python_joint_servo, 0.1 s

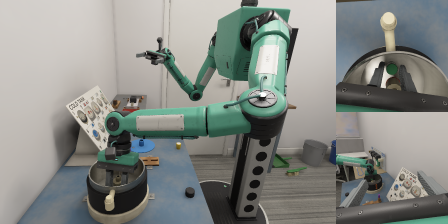R joints 17 15 -10 126 -110 62 -40, 536 -55 432, 44 89 -8, 88 -42 21, 110. L joints 33 52 -46 81 -137 82 100, 589 511 67, 6 28 -96, 98 -20 0, 33. Torso joints 813. Base. Camera 466 941 471, -5 -95 -32, -100 4 4
right.servo_j([0.291, 0.256, -0.181, 2.207, -1.928, 1.085, -0.696])
right.gripper.move(0.110)
left.servo_j([0.584, 0.899, -0.811, 1.412, -2.389, 1.439, 1.742])
left.gripper.move(0.033)
torso.move(0.813)
base.move(0.000, 0.000, 0.000)

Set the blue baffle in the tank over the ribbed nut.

right.servo_j([0.291, 0.257, -0.181, 2.208, -1.928, 1.084, -0.696])
left.servo_j([0.595, 0.947, -0.783, 1.513, -2.350, 1.488, 1.753])
